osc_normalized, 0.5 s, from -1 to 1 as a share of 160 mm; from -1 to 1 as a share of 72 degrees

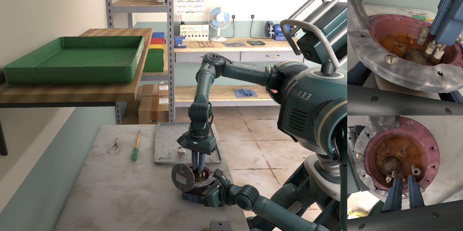R 436 6 97, 0 0 -100, 82 -57 0, 13. L 450 35 24, 70 -65 -29, -68 -74 2, 99. Base. Camera 568 956 703, -5 -92 -39, -100 5 -1

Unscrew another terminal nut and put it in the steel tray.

[0.007, -0.007, 0.002, 0.002, 0.000, -0.234, 0.77, 0.000, 0.000, 0.000, 0.000, 0.000, 0.000, -0.62, 0.000, 0.000, 0.000]
